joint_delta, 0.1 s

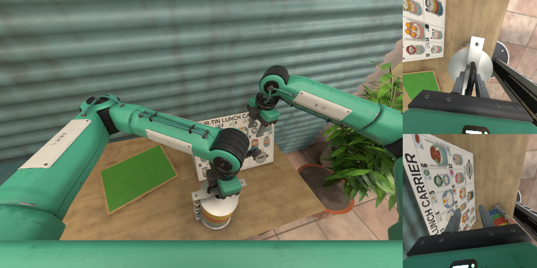R joints 79 47 -75 110 -95 99 130, 547 -215 282, 0 0 -100, -93 -38 0, 43. L joints 81 7 -88 124 83 -95 42, 323 -60 250, 0 0 -100, -96 -27 0, 25. Torso joints 727. Base. Head 0 48. Camera 134 -1 716, 67 0 -74, 0 -100 0

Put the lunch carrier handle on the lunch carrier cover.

L498495497500498500504487 B500500500
